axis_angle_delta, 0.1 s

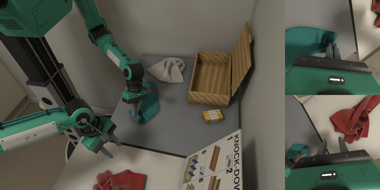R 425 -340 973, 30 0 -96, -29 -95 -9, 40. L 410 -95 866, 1 -42 -91, -53 -77 36, 5. Camera 706 -623 1616, -29 63 -72, 95 28 -13

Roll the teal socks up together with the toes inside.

right position: 0.0 0.0 0.0
left position: 1.0 1.4 0.7; rotation: -0.81 0.58 -0.01 14.7; gripper: 0.0
